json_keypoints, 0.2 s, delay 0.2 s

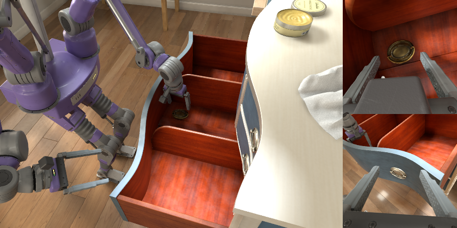R 351 -429 236, 63 64 -44, 58 -76 -29, 80. L 457 10 75, 4 22 -97, 99 -17 0, 80. Camera 685 -707 881, -23 61 -76, 95 30 -5
{"right": {"points": [275.9, -506.3, 288.5, 322.2, -391.1, 250.1, 379.9, -467.3, 220.9]}, "left": {"points": [452.8, -16.4, 192.0, 506.4, 1.9, 75.0, 407.8, 18.7, 75.2]}}

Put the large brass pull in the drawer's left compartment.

{"right": {"points": [276.0, -506.2, 288.5, 322.2, -391.0, 250.1, 380.0, -467.2, 220.9]}, "left": {"points": [454.5, -10.5, 161.4, 508.1, 7.6, 44.3, 409.5, 24.5, 44.5]}}
